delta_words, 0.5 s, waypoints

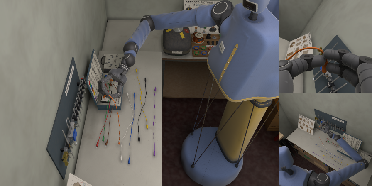R -203 1197 970, -46 13 -88, -76 -58 31, 0, tips 0 -11 160, 15 5 159, -15 12 161. Base. Camera 2503, -1 77 64, 100 2 0

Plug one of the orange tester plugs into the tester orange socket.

R left 1 up 7 tipaway 0t500521485i500488492m500481489 B500500500
